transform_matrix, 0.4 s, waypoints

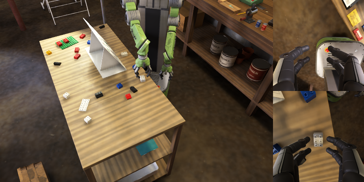R 627 77 851, 0 0 -100, -45 89 0, 44, tips 18 -30 147, 18 30 146, -18 30 147, -18 -30 147. L 249 207 503, 0 0 -100, 0 -100 0, 49, tips 18 33 146, 18 -33 146, -18 -33 146, -18 33 146. Base. Camera 1704 337 1865, -66 -19 -73, -26 97 -2
right matrix: -0.891 -0.454 -0.002 0.627 -0.454 0.891 0.002 0.077 0.001 0.002 -1.000 0.851; gripper: 0.044; thumb: 0.018 -0.030 0.147; index: 0.018 0.030 0.146; middle: -0.018 0.030 0.147; ring: -0.018 -0.030 0.147
left matrix: 1.000 0.000 -0.002 0.249 0.000 -1.000 -0.001 0.207 -0.002 0.001 -1.000 0.503; gripper: 0.049; thumb: 0.018 0.033 0.146; index: 0.018 -0.033 0.146; middle: -0.018 -0.033 0.146; ring: -0.018 0.033 0.146
base: 0.000 0.000 0.000

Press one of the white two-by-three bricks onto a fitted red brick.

right matrix: -0.891 -0.454 -0.002 0.627 -0.454 0.891 0.001 0.077 0.001 0.002 -1.000 0.829; index: 0.018 0.029 0.147
left gripper: 0.050
